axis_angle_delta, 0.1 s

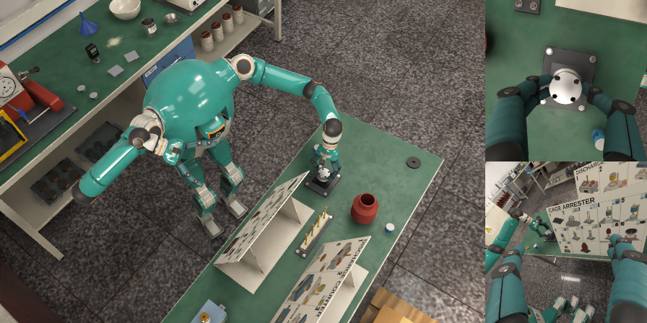R 379 -193 369, 66 56 -51, 41 -83 -38, 126, tips 0 -75 146, 12 74 147, -12 74 147. L 568 227 66, 11 -23 -97, -95 -32 -4, 42, tips 0 30 145, 12 -28 146, -12 -30 146. Base. Camera 1130 -560 1531, -47 33 -82, 66 75 -8

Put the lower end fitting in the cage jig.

right position: 0.0 0.0 0.0
left position: 0.0 0.0 -0.5; rotation: -0.60 -0.78 0.16 0.1; gripper: 2.7; thumb: 0.0 -1.6 -0.4; index: 0.0 1.2 -0.3; middle: 0.0 1.3 -0.3
base: 0.0 0.0 0.0
